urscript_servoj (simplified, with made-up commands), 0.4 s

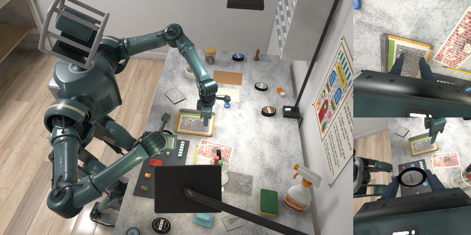R joints 92 69 -74 112 -50 74 -47, 396 -178 212, -1 71 -71, 100 1 -1, 69. L joints 108 15 -119 77 -69 74 55, 527 82 55, 0 5 -100, 1 -100 -5, 40. Torso joints 271. Base. Camera 590 -864 1086, -14 67 -73, 98 19 -2
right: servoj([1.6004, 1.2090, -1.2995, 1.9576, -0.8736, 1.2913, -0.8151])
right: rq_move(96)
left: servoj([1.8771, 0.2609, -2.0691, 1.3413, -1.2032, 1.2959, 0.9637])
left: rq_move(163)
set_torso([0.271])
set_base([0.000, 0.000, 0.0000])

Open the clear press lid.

right: servoj([1.5989, 1.2103, -1.3001, 1.9586, -0.8740, 1.2898, -0.8166])
right: rq_move(111)
left: servoj([1.9221, 0.0211, -2.1203, 1.3016, -1.2098, 1.4776, 1.1279])
set_base([0.000, 0.000, -0.0001])
